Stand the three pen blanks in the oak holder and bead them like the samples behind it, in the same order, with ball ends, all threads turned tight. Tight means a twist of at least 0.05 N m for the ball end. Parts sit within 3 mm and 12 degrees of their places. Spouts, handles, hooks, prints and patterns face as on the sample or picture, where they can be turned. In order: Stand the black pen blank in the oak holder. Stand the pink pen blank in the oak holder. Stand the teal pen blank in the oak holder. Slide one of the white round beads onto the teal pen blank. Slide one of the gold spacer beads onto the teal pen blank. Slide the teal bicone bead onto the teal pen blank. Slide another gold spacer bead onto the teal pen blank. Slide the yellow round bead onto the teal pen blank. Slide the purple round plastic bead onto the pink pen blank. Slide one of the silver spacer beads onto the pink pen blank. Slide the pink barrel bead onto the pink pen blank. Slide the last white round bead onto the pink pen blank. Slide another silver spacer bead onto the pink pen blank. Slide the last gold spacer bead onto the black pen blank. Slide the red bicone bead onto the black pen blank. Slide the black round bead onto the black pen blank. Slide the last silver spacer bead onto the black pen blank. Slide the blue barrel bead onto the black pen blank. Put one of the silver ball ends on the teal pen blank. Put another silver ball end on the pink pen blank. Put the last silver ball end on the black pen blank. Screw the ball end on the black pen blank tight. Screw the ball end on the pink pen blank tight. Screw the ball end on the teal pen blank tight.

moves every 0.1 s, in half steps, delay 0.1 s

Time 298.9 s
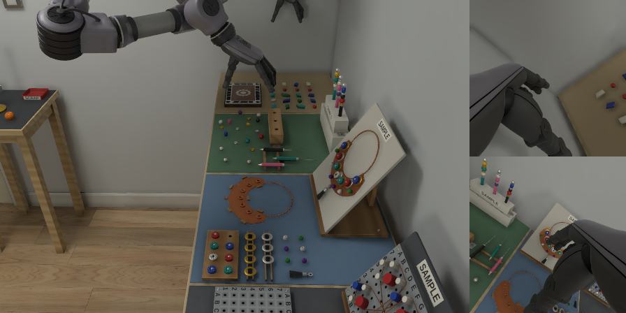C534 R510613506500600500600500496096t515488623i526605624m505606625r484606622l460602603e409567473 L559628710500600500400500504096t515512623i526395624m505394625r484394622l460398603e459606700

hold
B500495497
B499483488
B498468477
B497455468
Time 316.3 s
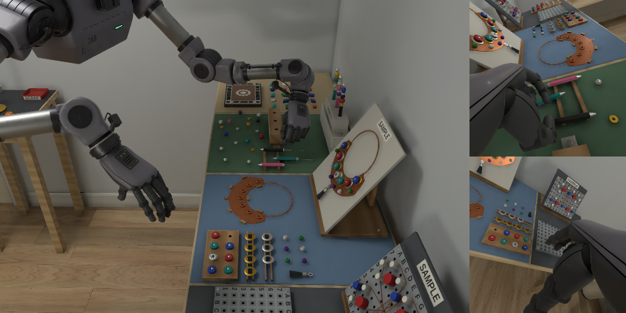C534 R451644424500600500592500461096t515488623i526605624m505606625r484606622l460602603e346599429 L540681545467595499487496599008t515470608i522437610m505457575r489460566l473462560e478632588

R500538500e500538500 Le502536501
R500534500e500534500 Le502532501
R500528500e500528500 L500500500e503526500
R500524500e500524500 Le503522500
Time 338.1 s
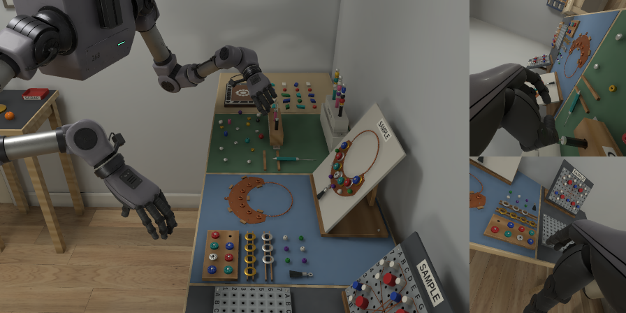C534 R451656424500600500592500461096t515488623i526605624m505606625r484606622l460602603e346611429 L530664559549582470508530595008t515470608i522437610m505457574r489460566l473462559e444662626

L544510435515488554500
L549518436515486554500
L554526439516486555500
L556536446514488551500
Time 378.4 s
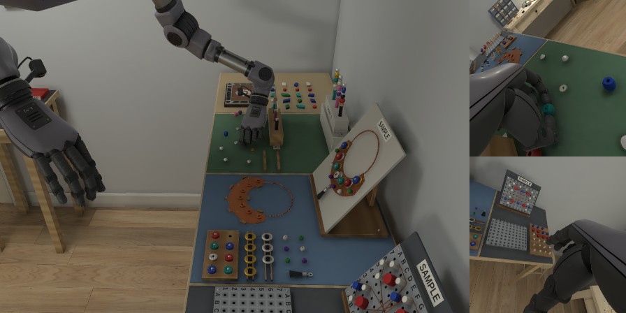C534 R432600387500600500586500449096t515488623i526605624m505606625r484606622l460602603e328554405 L512694563498600497534503594007t515470609i522440610m505456574r489460566l473463559e458602592

L500486500t501496499i500503499m500500497
L502468501500498500500t500496500m500500497r500500497l500500498
L506444508500492500500m500500497r500500497l500500498
L511422515500486500500i500503499m500500497l500499498
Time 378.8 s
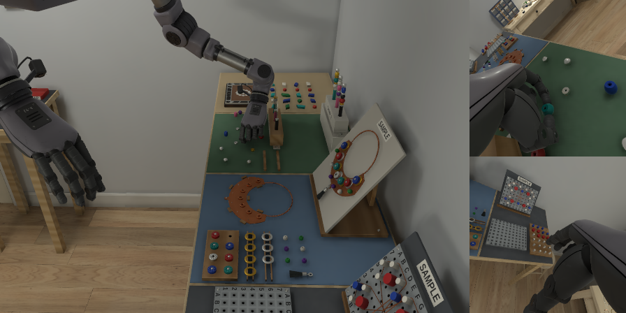C534 R432600387500600500586500449096t515488623i526605624m505606625r484606622l460602603e328554405 L513692563498600497534503594007t516470607i522441609m505456571r489460563l473463557e457602595

L518416528500482500500m500500497r500499498
L527416539499476502500i500504499l500499499
L538422548499472502500
L543430555499474502500
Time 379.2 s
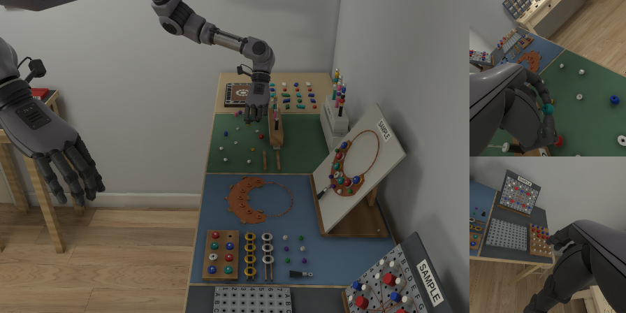C534 R432600387500600501586500449096t515488623i526605624m505606625r484606622l460602603e328554405 L517673568499600498521503598006t515470608i522441609m505456567r488459559l473462554e453596612

L548438561498476499500
L550446565498478499500
L550452565500486500500
L553456568500494500500
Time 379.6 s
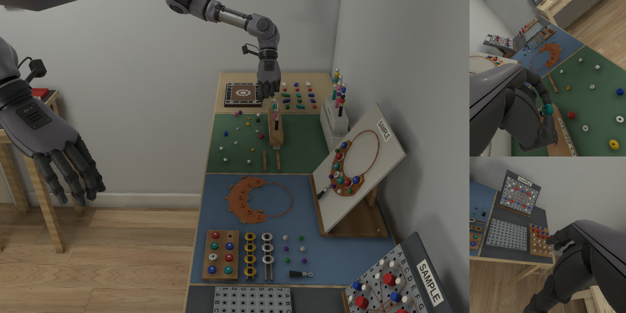C534 R432600387500600501586500449096t515488623i526605624m505606625r484606622l460602603e328554405 L525660579499600497505503600006t515470608i522441610m505456566r488459559l473461554e458583626

L549468563
L538482551
L527496533
L516504519
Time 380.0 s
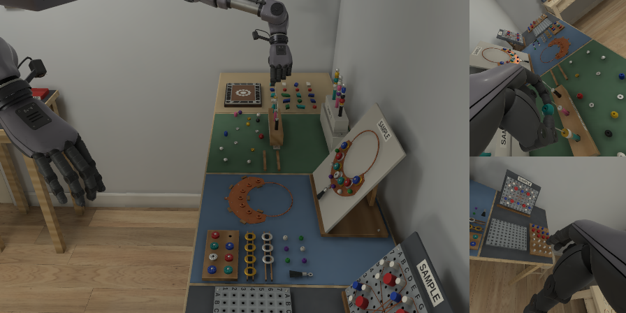C534 R432600387500600500586500449096t515488623i526605624m505606625r484606622l460602603e328554405 L537652594499600497500503600006t515470608i522441610m505456566r488459559l473461554e466576628

L505506507
hold
hold
hold
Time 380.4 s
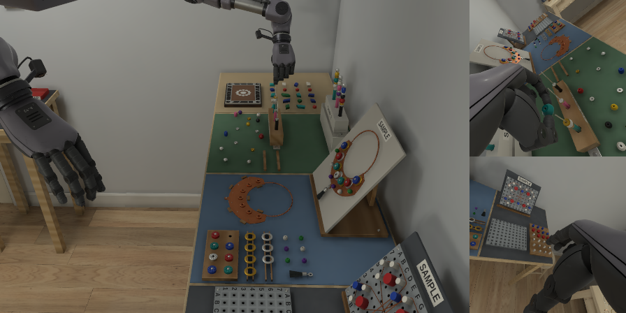C534 R432600387500600500586500449096t515488623i526605624m505606625r484606622l460602603e328554405 L539652597499600497500503600006t515470608i522441610m505456566r488459559l473461554e468576626

L500508500
L500516500
L500518500
L500516500
